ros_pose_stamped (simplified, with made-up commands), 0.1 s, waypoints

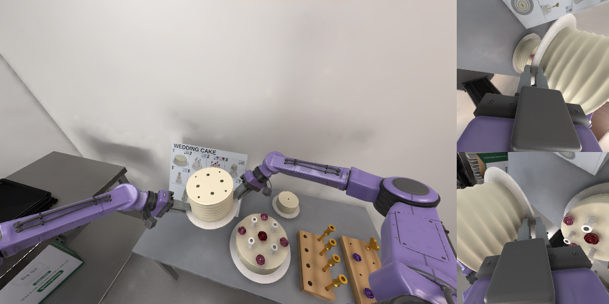R 504 -135 274, -5 70 -72, 4 -72 -70, 14. L 490 79 274, 4 -76 -65, 4 -65 76, 12. Base. Camera 138 -18 829, 75 -16 -64, -21 -98 0
right_pose: {position: {x: 0.5042, y: -0.1352, z: 0.2744}, orientation: {x: -0.926, y: -0.028, z: 0.017, w: 0.376}}
right_gripper: {position: 0.0139}
left_pose: {position: {x: 0.4903, y: 0.0791, z: 0.2744}, orientation: {x: 0.909, y: 0.027, z: 0.010, w: 0.417}}
left_gripper: {position: 0.0124}
base: {forward: 0.0000, left: 0.0000, turn_left: 0.000}

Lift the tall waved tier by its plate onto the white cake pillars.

right_pose: {position: {x: 0.5019, y: -0.1328, z: 0.2806}, orientation: {x: -0.923, y: -0.027, z: 0.011, w: 0.383}}
right_gripper: {position: 0.0119}
left_pose: {position: {x: 0.4890, y: 0.0764, z: 0.2804}, orientation: {x: 0.907, y: 0.027, z: 0.014, w: 0.421}}
left_gripper: {position: 0.0104}
base: {forward: -0.0005, left: 0.0000, turn_left: 0.001}
